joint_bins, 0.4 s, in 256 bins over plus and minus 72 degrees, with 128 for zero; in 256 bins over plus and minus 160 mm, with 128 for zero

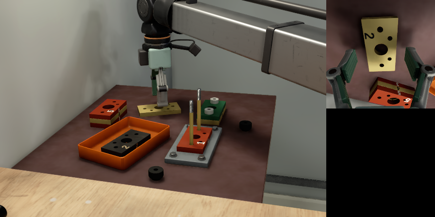R joints 37 95 250 250 0 -95 -65, 810 -579 38, -1 0 -100, -46 89 0, 75. Torso joints 513. Base. Camera 490 371 399, 29 -89 -36, -95 -30 -3

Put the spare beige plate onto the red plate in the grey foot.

128 126 127 127 128 130 128 199 128 128 128 128
